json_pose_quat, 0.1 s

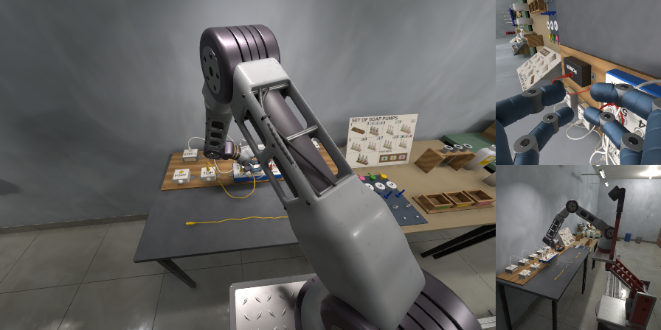R 764 43 176, 11 -86 -49, 1 50 -87, 22, tips 18 -19 131, 18 19 130, -18 13 146, -18 -13 146. Base. Head -6 45. Camera 232 182 692, 71 -7 -70, -10 -100 0
{"arm": {"position": [0.764, 0.043, 0.176], "rotation": [0.050, -0.023, 0.863, -0.502], "gripper": 0.022, "thumb": [0.018, -0.019, 0.131], "index": [0.018, 0.019, 0.130], "middle": [-0.018, 0.013, 0.146], "ring": [-0.018, -0.013, 0.146]}, "base": [0.000, 0.000, 0.000], "head": [-0.100, 0.780]}

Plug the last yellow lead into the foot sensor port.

{"arm": {"position": [0.752, 0.010, 0.170], "rotation": [0.009, -0.088, 0.853, -0.514], "index": [0.018, 0.020, 0.131], "middle": [-0.018, 0.014, 0.146]}, "head": [-0.101, 0.780]}
